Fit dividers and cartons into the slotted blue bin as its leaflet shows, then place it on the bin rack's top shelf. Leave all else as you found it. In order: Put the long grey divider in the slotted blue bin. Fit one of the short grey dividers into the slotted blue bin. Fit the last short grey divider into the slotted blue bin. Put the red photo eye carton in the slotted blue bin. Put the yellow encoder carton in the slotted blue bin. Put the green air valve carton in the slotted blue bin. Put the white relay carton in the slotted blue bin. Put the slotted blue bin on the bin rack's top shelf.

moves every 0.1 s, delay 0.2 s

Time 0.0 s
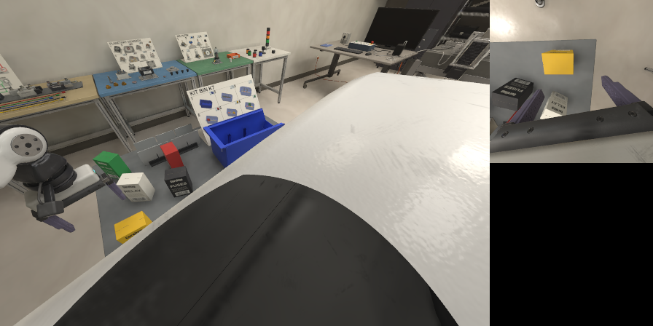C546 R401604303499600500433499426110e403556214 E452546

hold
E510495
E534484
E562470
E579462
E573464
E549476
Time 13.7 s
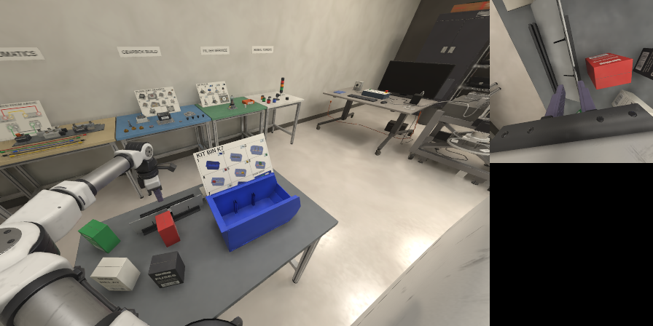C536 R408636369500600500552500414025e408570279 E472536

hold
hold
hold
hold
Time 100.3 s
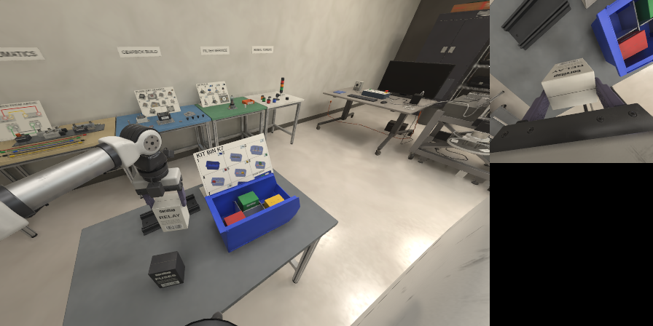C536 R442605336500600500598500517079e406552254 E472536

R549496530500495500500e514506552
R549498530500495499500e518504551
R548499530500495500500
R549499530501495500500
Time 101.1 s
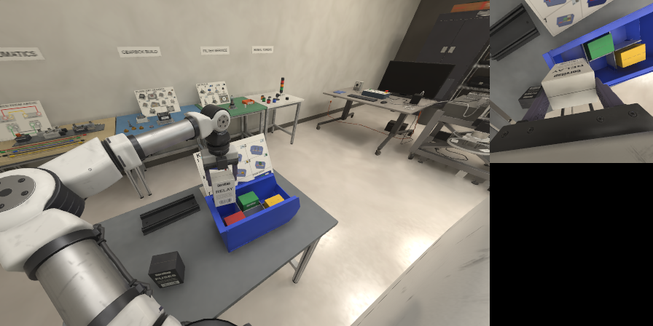C536 R481602360500600500595500531079e422550293 E472536

R548500530501495500500e537516542
R549501530500495500500e541514539
R548500530500495500500
R546500528501495500500
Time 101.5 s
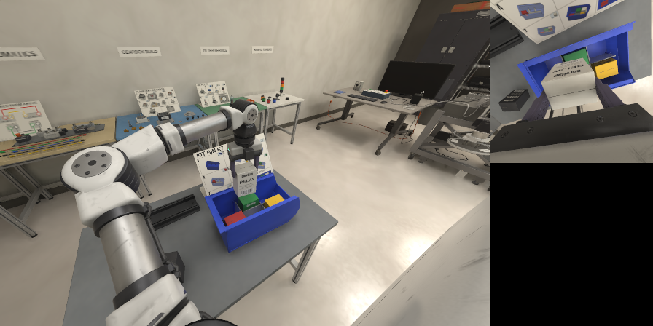C536 R501601373500600500592500538079e437552311 E472536

R541499525501496500500
R531500519501497500500
R520500513501498500500
R509500507
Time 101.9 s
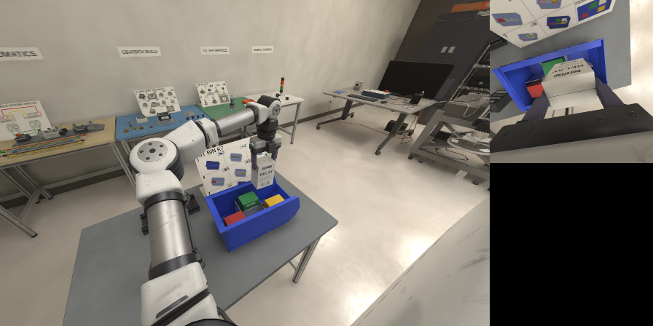C536 R519602384500600500590500544079e455554323 E472536

hold
R500499500
hold
hold
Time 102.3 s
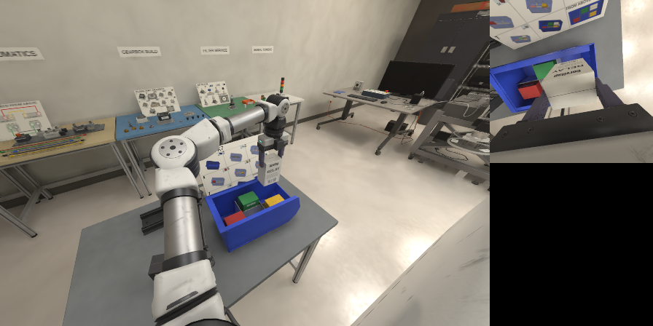C536 R525602388500600500589500546079e461555325 E472536

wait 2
R498509500
R498519499
R498530499
R500536499500499500500
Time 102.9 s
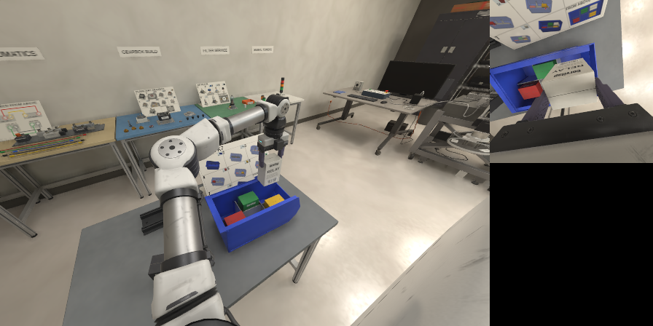C536 R525602388500600501589500546079e461555325 E472536

R500540499
R500540500
R500538500
R500537500
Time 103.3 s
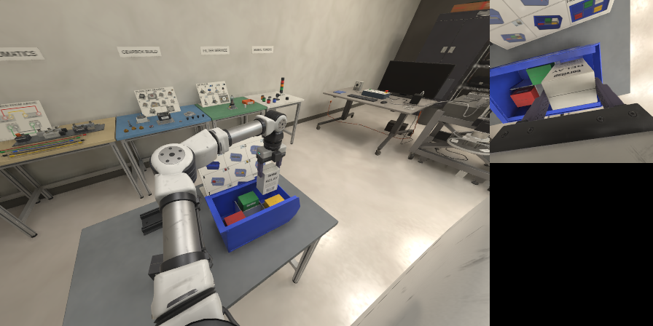C536 R524616387500600500588500547079e459561326 E472536

R500534499
R500532500
R500528500
R500525500
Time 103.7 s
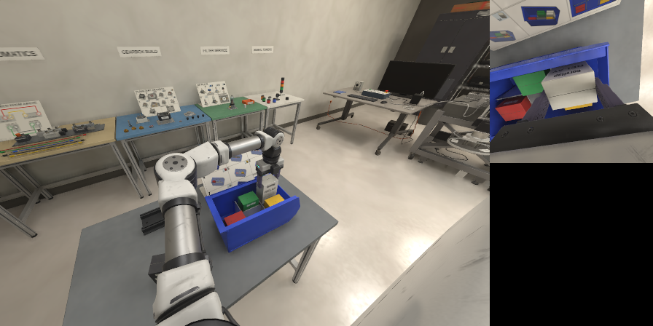C536 R524632387500600500588500547079e458568327 E472536

R500523499
R500522499
R500519500
R500516500
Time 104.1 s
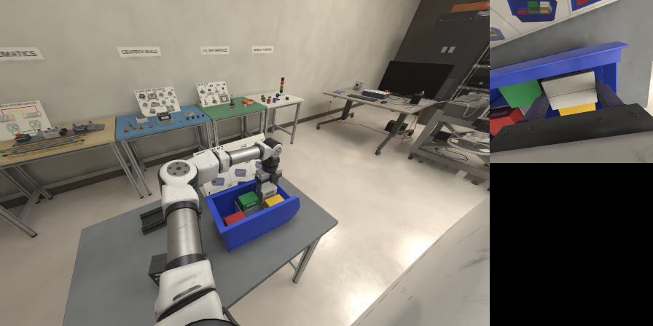C536 R524643387500600500588500547079e457573328 E472536

R500509500
hold
hold
R500505500500500501507
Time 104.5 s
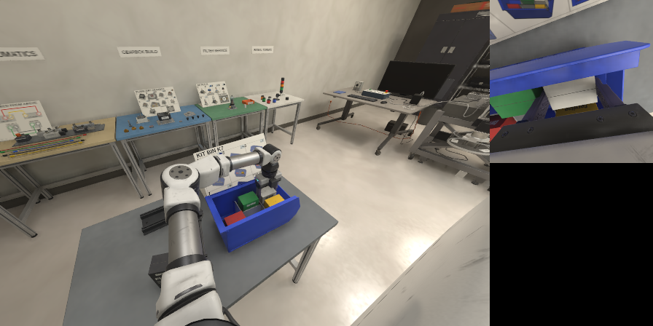C536 R524648388500600501588500547079e458576329 E472536

hold
hold
hold
hold
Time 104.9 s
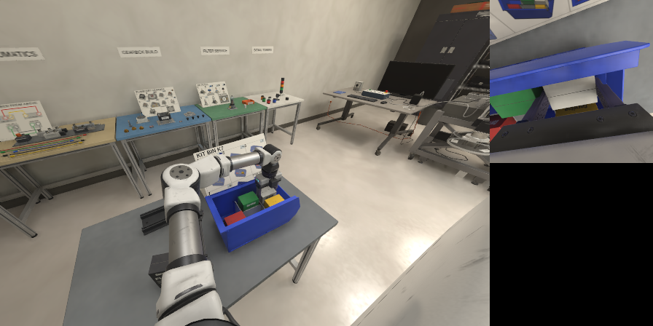C536 R524648388500600501588500547079e458576329 E472536

hold
R500495500
R500485500
R500471501
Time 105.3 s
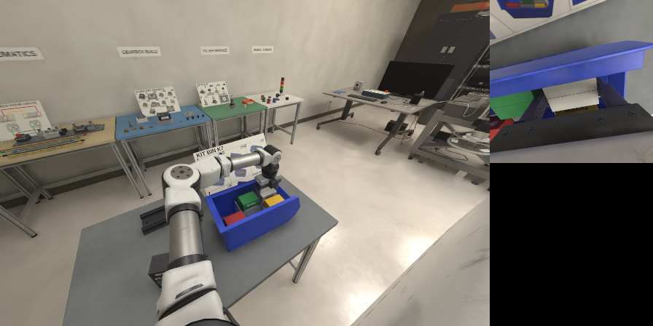C536 R524649387499600500588501547086e458577329 E472536

R500457500
R499448500500499500500
R497444500500496501500
R493454501501492503460
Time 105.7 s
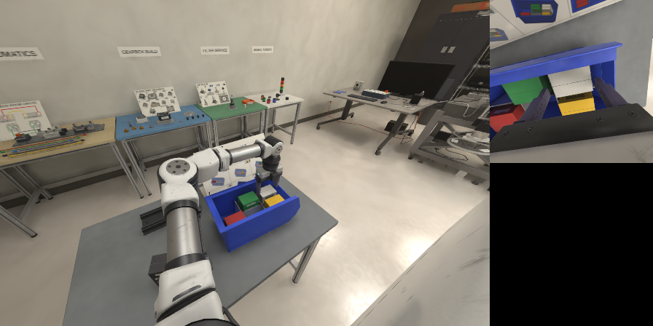C536 R524636387499600501588500547086e458571328 E472536

R490473500501486505460
R487490500502482506460
R486498500502481507500
R486500500502482507500
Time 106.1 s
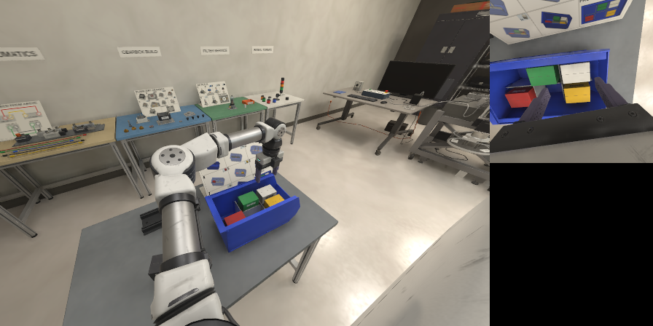C536 R521621387494600502581504559086e458561326 E472536

R486500500502482507473
R486500500502481507500
R486500499502481507500
R487500499502481507500
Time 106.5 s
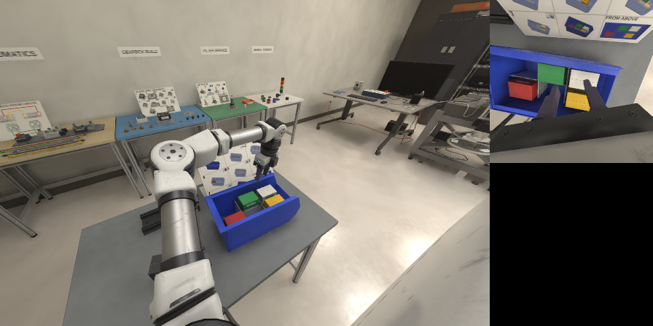C536 R516620387484599502562508578046e459558325 E472536

R487499499502481507500
R487499499502481507500
R487500498502482507500
R487500499502482507500
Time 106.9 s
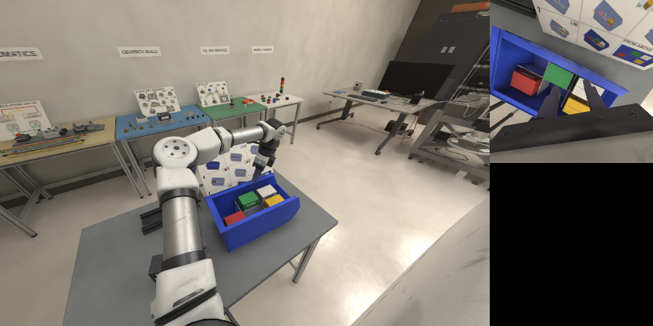C536 R510620387475597499538511592045e461555325 E472536

R486500499502481507500
R487499499502481506500
R487499498502482506500
R487499498502482507500
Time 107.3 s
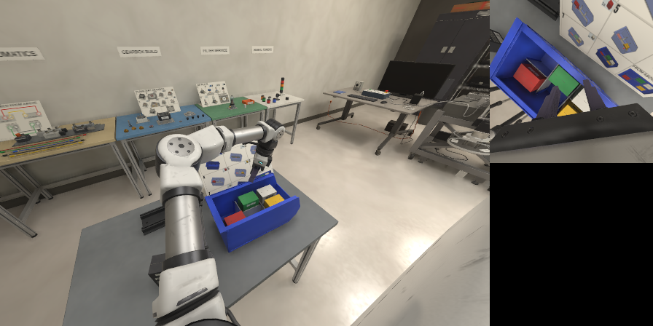C536 R505620386466594494512510599045e463554325 E472536

R487500498502481507500
R487500498502481507500
R487500498502481507500
R488499498502482507500
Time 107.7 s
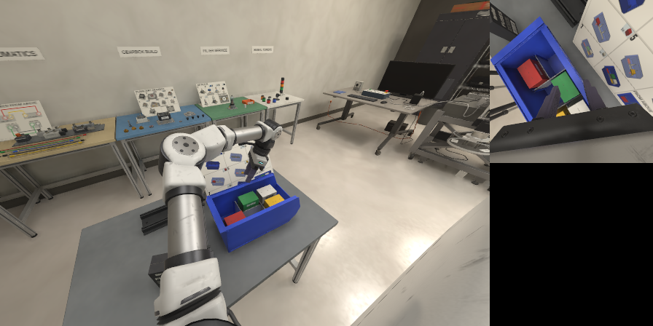C536 R499620386460591487485507599045e464553326 E472536

R489499498502483506500
R491500499502486505500
R493500499501490504500
R496500499500494502500
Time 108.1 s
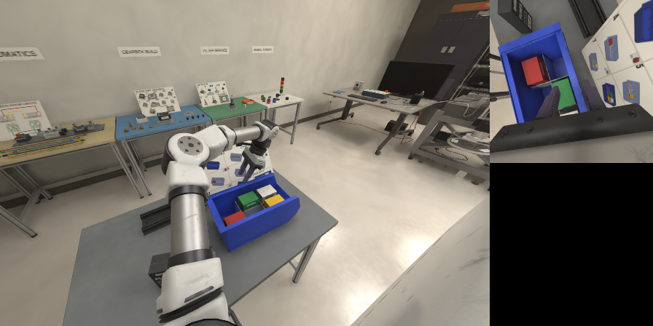C536 R495620385457588480461502592045e466554326 E472536

R498500500500497501500
hold
hold
hold
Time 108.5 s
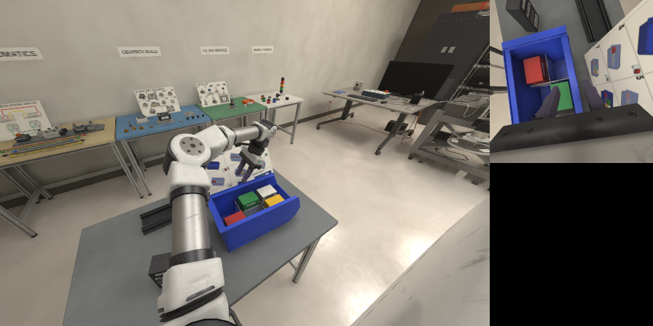C536 R493620385456587477453500588045e467554327 E472536

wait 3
B496500500
B485500500
B470500499
B455500499
B444501498
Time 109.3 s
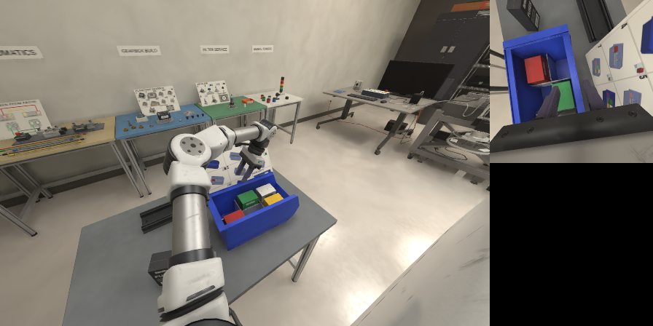C536 R493620384456587476454500589045e467554327 E472536

B439501499
B440501498
B447500499
B458500499
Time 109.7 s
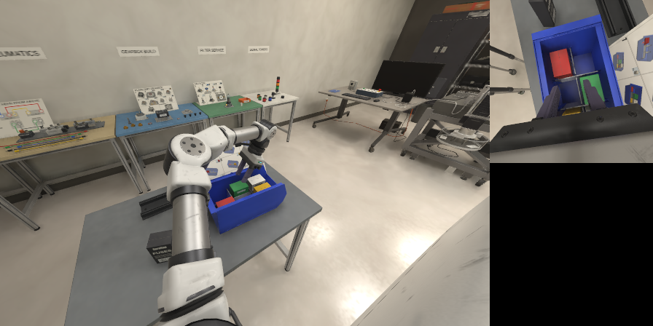C536 R493620385456587477454500589045e465554330 E472536

B473500499
hold
hold
hold
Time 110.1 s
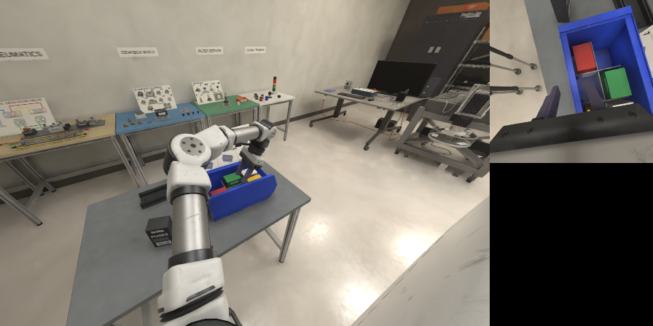C536 R493619385455587477454500589045e466555328 E472536

hold
hold
R501499499
hold
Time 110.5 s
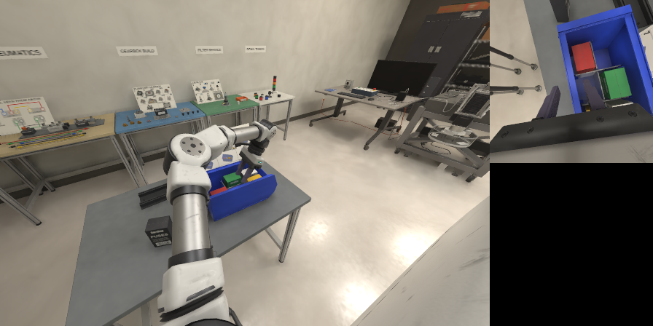C536 R493620385456587477454500589045e467554327 E472536

hold
hold
R500508499
R499517499
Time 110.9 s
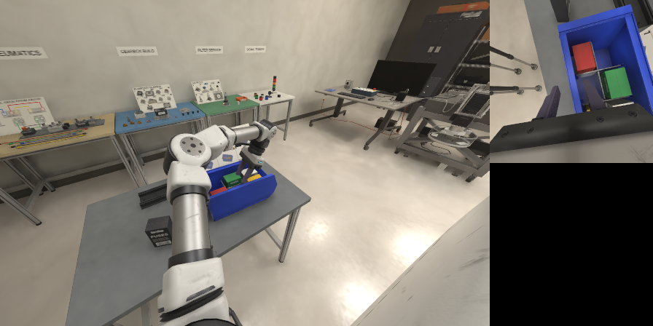C536 R493620385456587477454500589045e467554327 E472536

R498526499
R498529500
R499531499
R500530500
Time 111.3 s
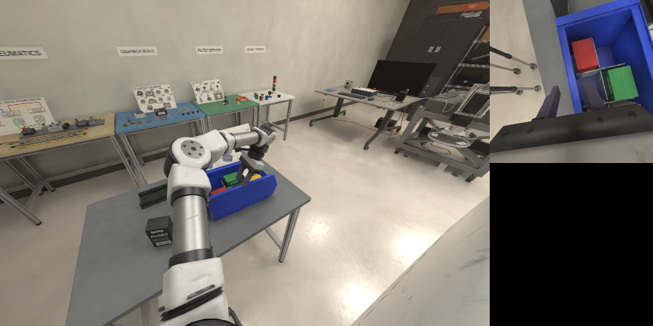C536 R493627384456587477454500589045e466557328 E472536

R500529500
R501527500
R500523500
R500517500
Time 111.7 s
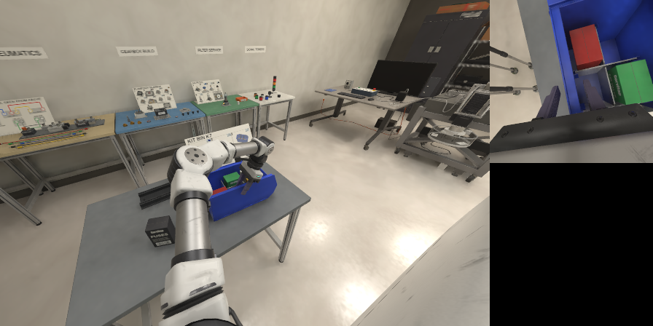C536 R493639384456587477454500589045e466563329 E472536

R500509500
hold
hold
R500501500500500500460
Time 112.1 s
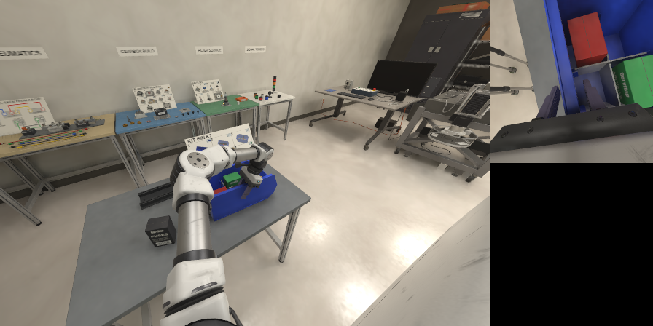C536 R493645384456587477453500589045e466567330 E472536

R500501500500500501460
R500500500500500501460
hold
R500501499499500500465
hold
R500501499
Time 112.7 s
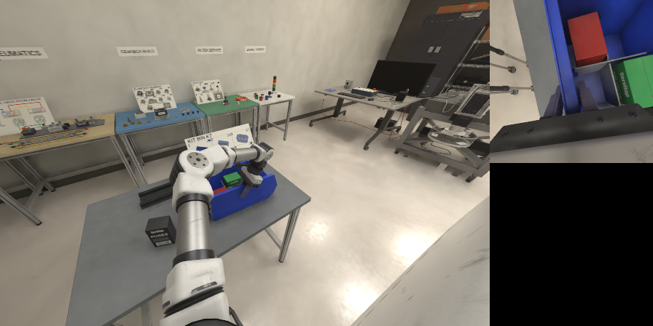C536 R493645384456587477453500588021e466567330 E472536

hold
R500500499
R500493499
R500485499
R500474500
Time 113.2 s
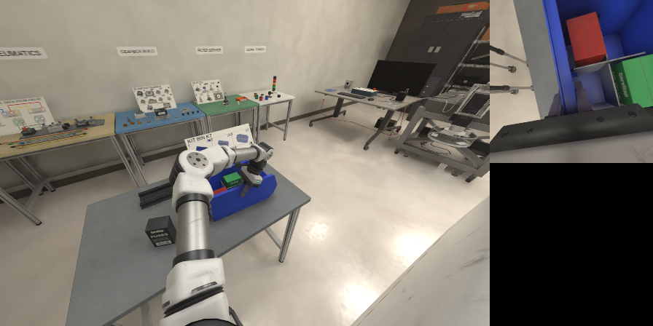C536 R493644384456587477453500588018e466567330 E472536

R501466500501500501500
R500461502
R501457503
R501464502
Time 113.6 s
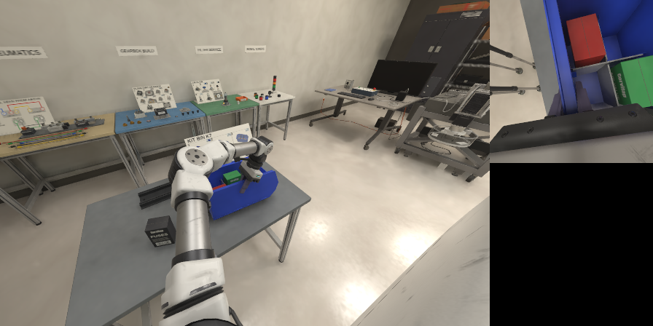C536 R493636383457586473453504588018e466564329 E472536

R501475502
R501487501
hold
R501495501
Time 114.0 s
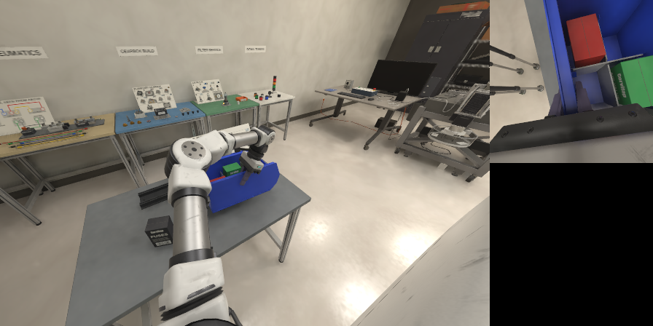C536 R493625384457586474453503588018e466558328 E472536

R501495500505500502500
hold
R500495501505500502500
hold
